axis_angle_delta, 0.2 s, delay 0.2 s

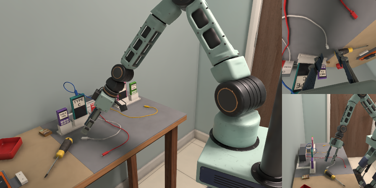R 591 80 68, 51 30 -81, -49 87 1, 50. Camera -30 671 574, 47 -78 -41, -87 -49 -4

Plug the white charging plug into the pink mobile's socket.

position: 0.0 0.0 -0.2; rotation: 0.18 0.80 -0.58 0.3
